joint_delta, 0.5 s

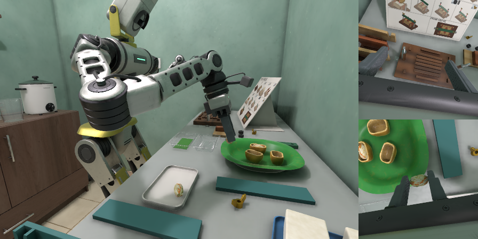R joints 53 45 -52 112 -127 97 55, 478 -208 110, 34 -2 -94, -6 -100 0, 35. L joints -24 45 72 125 -101 92 -10, 314 501 248, 76 -4 -65, -4 -100 1, 110. Torso joints 395. Base. Camera 454 -725 275, -24 94 -23, 97 24 -1

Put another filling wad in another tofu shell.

R593296445210431458462499 L500500501500501500500500 B500500500
